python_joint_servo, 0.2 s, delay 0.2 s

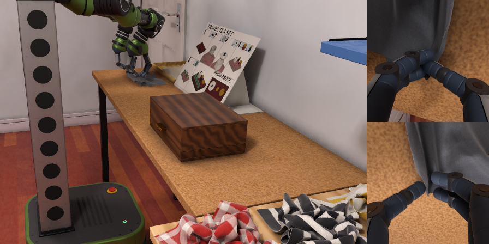R joints -49 3 77 29 -102 48, 277 90 827, 6 7 -100, 100 0 6, 8, tips 0 -12 143, 12 13 145, -12 14 145. L joints 15 -23 98 -3 -102 -16, 273 261 809, 24 -7 -97, -97 -2 -24, 0, tips 0 3 140, 12 -2 147, -12 -10 142. Torso joints 781. Base. Camera -164 -1586 1263, 34 87 -35, 94 -35 3
right.servo_j([-0.863, 0.054, 1.341, 0.514, -1.773, 0.842])
right.gripper.move(0.008)
right.move_thumb(0.000, -0.012, 0.143)
right.move_index(0.012, 0.013, 0.145)
right.move_middle(-0.012, 0.014, 0.145)
left.servo_j([0.265, -0.393, 1.717, -0.057, -1.775, -0.281])
left.gripper.move(0.000)
left.move_thumb(0.000, 0.003, 0.140)
left.move_index(0.012, -0.002, 0.147)
left.move_middle(-0.012, -0.010, 0.142)
torso.move(0.781)
base.move(0.000, 0.000, 0.000)

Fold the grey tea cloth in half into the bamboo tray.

right.servo_j([-0.859, 0.069, 1.272, 0.524, -1.740, 0.813])
right.gripper.move(0.017)
right.move_thumb(0.000, -0.017, 0.146)
right.move_index(0.012, 0.016, 0.147)
right.move_middle(-0.012, 0.016, 0.146)
left.move_thumb(0.000, -0.012, 0.131)
left.move_index(0.012, 0.022, 0.134)
left.move_middle(-0.012, -0.003, 0.139)
